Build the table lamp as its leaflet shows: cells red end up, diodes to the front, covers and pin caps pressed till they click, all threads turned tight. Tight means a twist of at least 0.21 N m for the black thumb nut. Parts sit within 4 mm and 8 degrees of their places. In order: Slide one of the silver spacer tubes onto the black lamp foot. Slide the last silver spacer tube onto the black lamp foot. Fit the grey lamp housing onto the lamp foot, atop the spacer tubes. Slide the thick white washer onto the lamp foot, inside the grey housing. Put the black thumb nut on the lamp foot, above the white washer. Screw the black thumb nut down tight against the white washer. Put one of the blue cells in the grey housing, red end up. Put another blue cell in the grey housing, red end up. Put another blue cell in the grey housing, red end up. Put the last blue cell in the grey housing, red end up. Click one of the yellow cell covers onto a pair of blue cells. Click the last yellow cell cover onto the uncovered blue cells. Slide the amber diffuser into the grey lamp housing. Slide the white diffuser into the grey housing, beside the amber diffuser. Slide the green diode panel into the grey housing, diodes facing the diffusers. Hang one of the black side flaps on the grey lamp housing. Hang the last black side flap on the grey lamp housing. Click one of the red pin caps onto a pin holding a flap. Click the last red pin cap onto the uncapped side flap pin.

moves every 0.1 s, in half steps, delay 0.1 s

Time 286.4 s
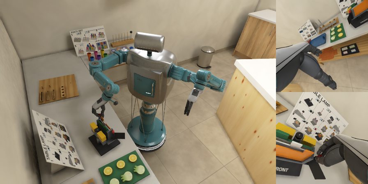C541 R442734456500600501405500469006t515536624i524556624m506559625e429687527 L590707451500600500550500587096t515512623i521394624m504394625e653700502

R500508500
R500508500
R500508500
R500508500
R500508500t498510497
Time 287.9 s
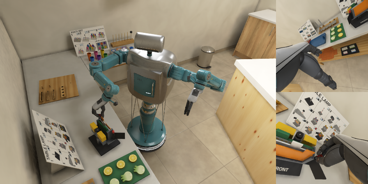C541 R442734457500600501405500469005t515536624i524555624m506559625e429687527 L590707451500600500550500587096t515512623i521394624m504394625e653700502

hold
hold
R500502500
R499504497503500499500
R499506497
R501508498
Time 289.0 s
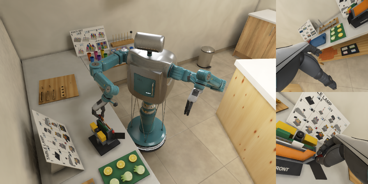C541 R442736456500600502405501469005t515536624i523555624m506558625e429688527 L590707451500600500550500587096t515512623i521394624m504394625e653700502

Rm500491496
hold
hold
hold
hold
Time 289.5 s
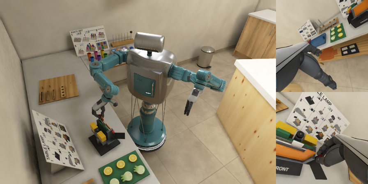C541 R442736456500600502405501469005t515536624i523555624m507559625e429688527 L590707451500600500550500587096t515512623i521394624m504394625e653700502

R500494500t499509497i500499500m499492497
R500488500
R500490500
R500496500
hold
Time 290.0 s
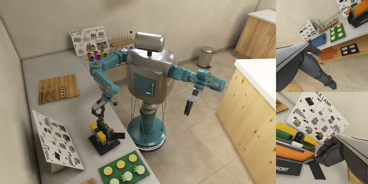C541 R442734456500600502405501469005t515536624i523555624m506559625e429687527 L590707451500600500550500587096t515512623i521394624m504394625e653700502

hold
R500500500502500501500
R498502499503500499500
R499504497
R501508498
R500508500
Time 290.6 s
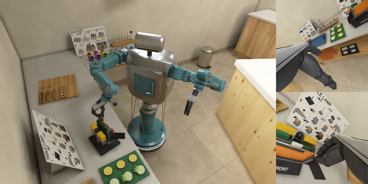C541 R442735456501600503405502469005t515536624i523555624m506559625e430688526 L590707451500600500550500587096t515512623i521394624m504394625e653700502

R500508500
R500508500
R500508500
R500500500t500510497i500498499m499491496
hold
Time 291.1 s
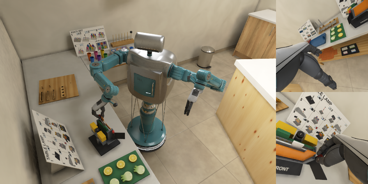C541 R442736456501600503405501469005t515536624i523555624m506559625e430688526 L590707451500600500550500587096t515512623i521394624m504394625e653700502

hold
hold
hold
hold
R500494500t499508498i499499500m500492497
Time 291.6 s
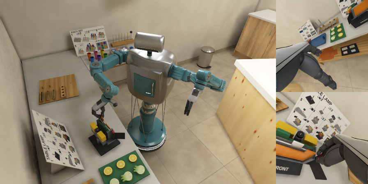C541 R442736456501600503405502469005t515536624i524554624m505558625e430688526 L590707451500600500550500587096t515512623i521394624m504394625e653700502

R500488500
R500490500
hold
hold
hold
R501500503501500503500
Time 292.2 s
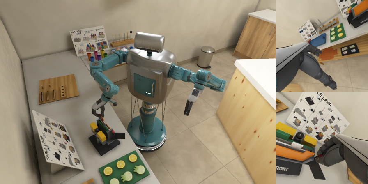C541 R442734456501600503405502469005t515536625i523555624m506558625e430688526 L590707451500600500550500587096t515512623i521394624m504394625e653700502

R503502503
R503506503
R501508503
R500508500
R500506500499500502500
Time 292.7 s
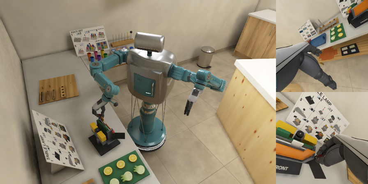C541 R443736457500600503405501469005t515536625i523555624m506558625e430688526 L590707451500600500550500587096t515512623i521394624m504394625e653700502

R500508500
R500510500
R500500500t499510497m500492496
Ri500498499
hold
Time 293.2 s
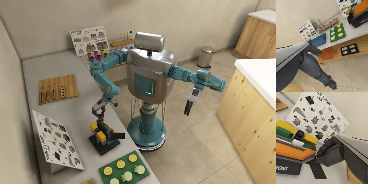C541 R443736457499600503405500469005t515536625i523554624m506558625e430689526 L590707451500600500550500587096t515512623i521394624m504394625e653700502

hold
hold
hold
R500494500t498509497i499500500m500493497
R500486500
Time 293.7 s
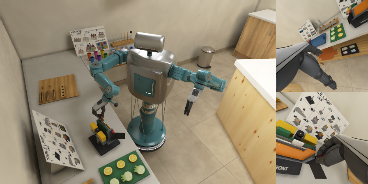C541 R443735457499600503405500469005t515536625i523554624m506558625e430688526 L590707451500600500550500587096t515512623i521394624m504394625e653700502

hold
Ri500499500
hold
hold
R499502497
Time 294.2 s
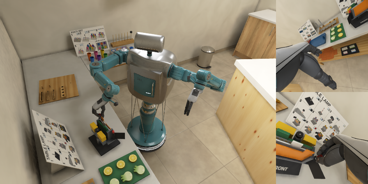C541 R443734457499600503405500469005t514536625i523554624m506558625e430688526 L590707451500600500550500587096t515512623i521394624m504394625e653700502

R497504497502500501500
R498506499
R500506500
R498506499
R498506499
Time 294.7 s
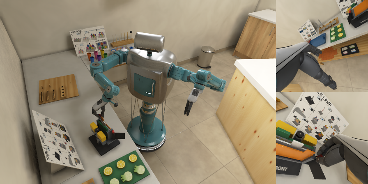C541 R442736456499600504405500469005t514536625i523554624m506558625e430688526 L590707451500600500550500587096t515512623i521394624m504394625e653700502

R500508500
R500508500
R500508500
hold
hold
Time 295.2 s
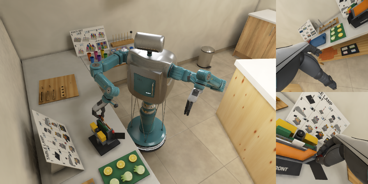C541 R442737456498600504405500469005t514536625i523554624m506558625e430689526 L590707451500600500550500587096t515512623i521394624m504394625e653700502

hold
R500502500
R500506500
R500510500
R502512501
R503514499
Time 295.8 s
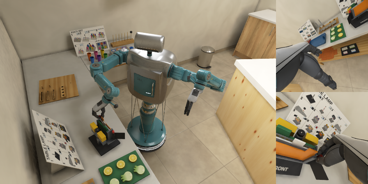C541 R442738456498600504405499469005t514536624i523554624m506558625e430690526 L590706451500600500550500587096t515512623i521394624m504394625e653700502

R503518499t499510497i500498499m500492496
R501520498t500511497i500497499m500491496
Rt500512496
hold
hold
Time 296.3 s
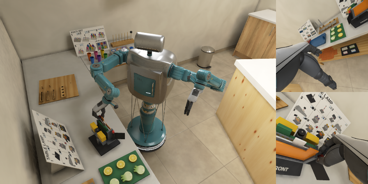C541 R442739456498600503405499469004t514536625i523553624m506558624e431691526 L590707451500600500550500587096t515512623i521394624m504394625e653700502

R502516501
R502520501
R502522501
hold
Rt502515495m499494499
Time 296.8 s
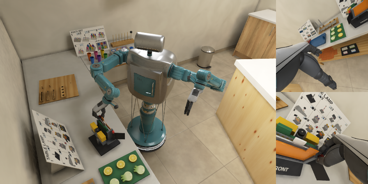C541 R442739456498600503405499469004t514535625i523552624m506557623e430691526 L590707451500600500550500587096t515512623i521394624m504394625e653700502

hold
hold
R500514500
R500506500
R500500500
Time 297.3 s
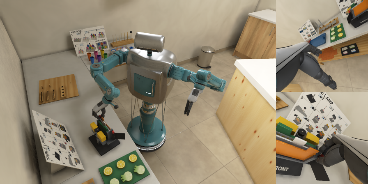C541 R442739456498600504405499469004t515536624i523553624m506558624e430691526 L590707451500600500550500587096t515512623i521394624m504394625e653700502

R500494500
R501492498
R501490498t500512496m500492497
Rt500508498i499500500m500493498
Rt500509497i499499499m500492497
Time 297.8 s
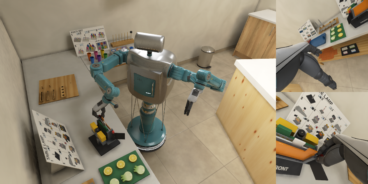C541 R442738456498600504405500469004t516537624i523554624m506559626e431690526 L590706451500600500550500587096t515512623i521394624m504394625e653700502

Rt500508498
Ri500499499
R500500500
R500502500
R500506500
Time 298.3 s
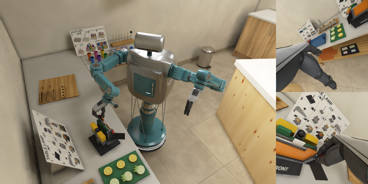C541 R442737456498600504405500469004t516537625i523554624m506559626e431690526 L590706451500600500550500587096t515512623i521394624m504394625e653700502

R500508500
hold
R500504500
hold
hold
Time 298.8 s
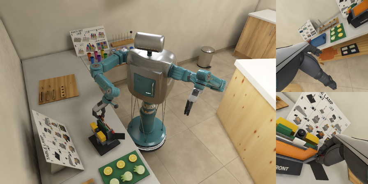C541 R443739456499600504405500469005t516537625i523554624m506558626e430691526 L590707451500600500550500587096t515512623i521394624m504394625e653700502

hold
Rt499504499i500500501m500496498
Rt499500500i499500500m500499500
Rt500499500i500501500m500501500
Rt500499500i500502500m500502500
Rt500498500i501503500m500503500
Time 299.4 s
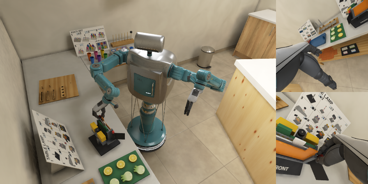C541 R442739456498600504405500469007t515535625i523555624m506559626e430691526 L590707451500600500550500587096t515512623i521394624m504394625e653700502

Rt501497500i500503500m500503500
Rt500491499i500510500m500507499
Rt500490499i500510501m500505500
Rt500491499i501507501
Rt500498500
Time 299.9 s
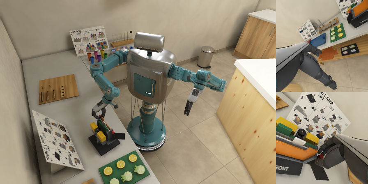C541 R443739456498600504405500469024t515526624i523565625m506566625e430691526 L590707451500600500550500587096t515512623i521394624m504394625e653700502

Rm501500500
R500498500498500499500t500503500
R499494502495500498500t500502500i500501500
R498492504495500498500
R498494504496500498500
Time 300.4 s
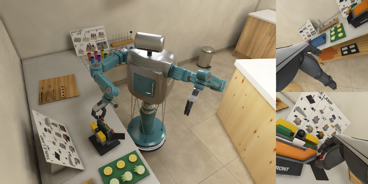C541 R442738456500600501405500469025t515527624i524567625m507567626e429691527 L590707451500600500550500587096t515512623i521394624m504394625e653700502

hold
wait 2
Rt500504500i500496500m500494500
R500498500
Rt500504500m500494500
Rt500504500i500496500m500494499
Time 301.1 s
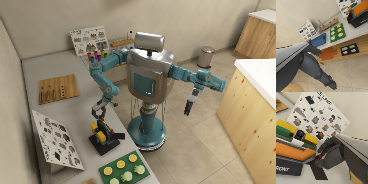C541 R442737456500600500405500469018t515530624i524564625m507562626e429690527 L590707451500600500550500587096t515512623i521394624m504394625e653700502

Rt500504500i500496500m500494499
Ri500496500m500495500
Rt499499500i500496500m499500500
Ri500496500
Ri500496500m500501499
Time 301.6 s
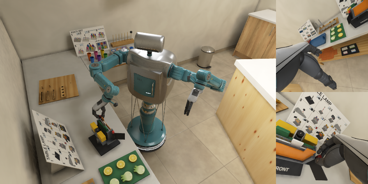C541 R442737457500600501405500469011t515532624i524558625m506558626e429690527 L590707451500600500550500587096t515512623i521394624m504394625e653700502

Ri500495500
Ri500495500
hold
Rt501508498i499498499m499497499
Rt501514497i498495498m499494498
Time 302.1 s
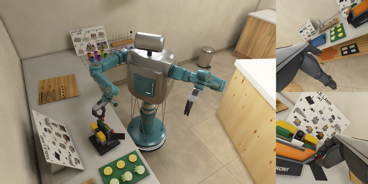C541 R442737456500600501405500469009t515532624i525553626m507559625e429690527 L590707451500600500550500587096t515512623i521394624m504394625e653700502

hold
Rt501513496i498494497m500493497
Rt501514495i498493497m500491496
Rt501515494i498492496
Rt501516494i498492497m499489495
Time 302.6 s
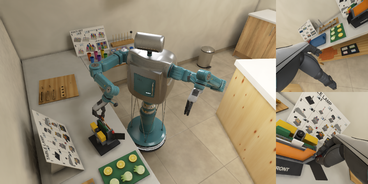C541 R442737456500600501405500469005t515535624i524553625m506558625e429690527 L590707451500600500550500587096t515512623i521394624m504394625e653700502

hold
hold
R500502500
R500508500
R500512500
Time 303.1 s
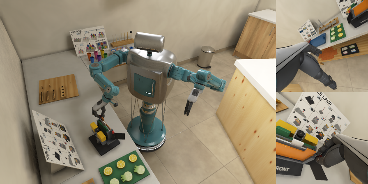C541 R442737456500600500405500469004t516536624i524552625m506558625e429691527 L590707451500600500550500587096t515512623i521394624m504394625e653700502

R500514500t500517494
R499518502t500519493i498492497m500488495
R499518502t500521491i498492496m500487494e497502503
Rt500522491
R501514503
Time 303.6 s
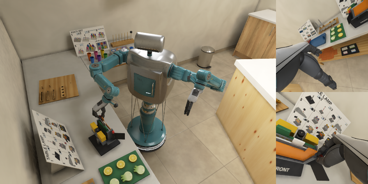C541 R442739456500600500405500469002t516536623i523550624m507557625e429691527 L590707451500600500550500587096t515512623i521394624m504394625e653701502

Ri498493497
hold
Rt499521492i498494498
R499510502t499510497i499497499m499494498
R499502502500500500500t500499500i500500499m500499500
R501500503i500501500m500501500
R501500503t500499500i500501500m500502500
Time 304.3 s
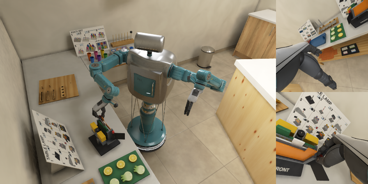C541 R442738456499600500405499469005t516535624i524552624m507558625e429691527 L590707451500600500550500587096t515512623i521394624m504394625e653701502

R500490500t500498500i500502500m500502500
R500476500t500497500i500503500m500503500
R503452497500498500500t499490500i500514500m500509499
R510430492500494500500t499484500i500520500m500514500
R520416480500488500500t499482501i500523501m500517500
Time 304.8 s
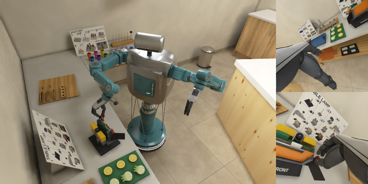C541 R443729456500600500405500467025t515526624i524564625m507568625e429686527 L590706451500600500550500587096t515512623i521394624m504394625e653700502

R527408468500484500500t500488500e531448485
R530416467500482500500e536446483
R529428469500482500500
R521448477500486500500
R514466482500490500500
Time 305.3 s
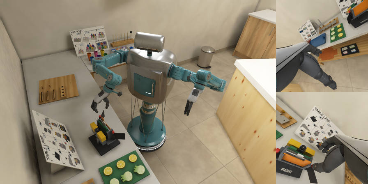C541 R450709448500600500411500454050t515514624i524579625m507580625e438675523 L590707451500600500550500587096t515512623i521394624m504394625e653700503

R509482491
hold
R500498500
hold
hold
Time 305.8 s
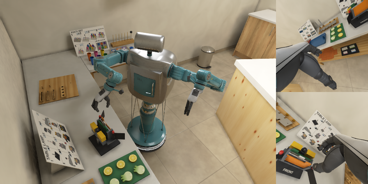C541 R451707447500600500412500452050t515514624i524579625m507580625e439673522 L590707451500600500550500587096t515512623i521394624m504394625e653700503

hold
hold
hold
hold
hold
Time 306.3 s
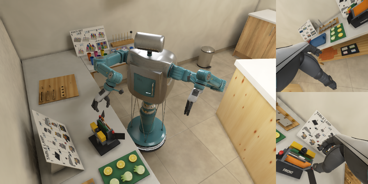C541 R451707447500600500412500452050t515514624i524579625m507580625e439673522 L590707451500600500550500587096t515512623i521394624m504394625e653700503

done
